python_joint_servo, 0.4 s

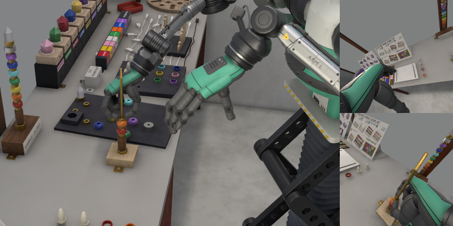R joints 61 55 -72 109 44 -52 72, 526 -126 931, 2 34 -94, 100 -6 0, 5, tips 18 32 107, 18 60 108, 7 45 63, -10 43 56, -22 42 51. L joints 88 74 -58 127 76 -89 49, 432 250 1174, 0 0 -100, -100 0 0, 96, tips 15 12 123, 21 -106 124, 4 -106 125, -13 -107 122, -28 -104 102. Torso joints 312. Base. Camera 712 1075 1751, -21 -81 -55, -97 23 4
right.servo_j([1.061, 0.952, -1.264, 1.903, 0.768, -0.916, 1.248])
right.gripper.move(0.005)
right.move_thumb(0.018, 0.032, 0.107)
right.move_index(0.018, 0.060, 0.108)
right.move_middle(0.007, 0.045, 0.063)
right.move_ring(-0.010, 0.043, 0.056)
right.move_little(-0.022, 0.042, 0.051)
left.servo_j([1.536, 1.296, -1.014, 2.211, 1.326, -1.552, 0.863])
left.gripper.move(0.096)
left.move_thumb(0.015, 0.012, 0.123)
left.move_index(0.021, -0.106, 0.124)
left.move_middle(0.004, -0.106, 0.125)
left.move_ring(-0.013, -0.107, 0.122)
left.move_little(-0.028, -0.104, 0.102)
torso.move(0.312)
base.move(0.000, 0.000, 0.000)

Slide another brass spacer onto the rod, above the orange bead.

right.servo_j([1.055, 0.998, -1.255, 1.911, 0.800, -0.889, 1.215])
right.gripper.move(0.011)
right.move_thumb(0.018, 0.027, 0.107)
right.move_index(0.018, 0.065, 0.108)
right.move_middle(0.007, 0.044, 0.064)
right.move_ring(-0.010, 0.043, 0.057)
right.move_little(-0.021, 0.042, 0.051)
left.servo_j([1.537, 1.295, -1.014, 2.212, 1.326, -1.553, 0.864])
